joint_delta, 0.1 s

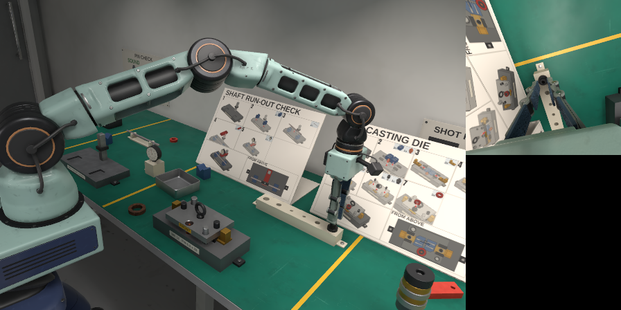R joints 11 68 -36 50 35 71 44, 637 -289 84, 0 0 -100, -99 -12 0, 22. Torso joints 370. Base. Camera -105 -682 601, 62 66 -42, 75 -66 5

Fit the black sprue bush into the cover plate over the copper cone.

R501510503497501493501508 B500500500
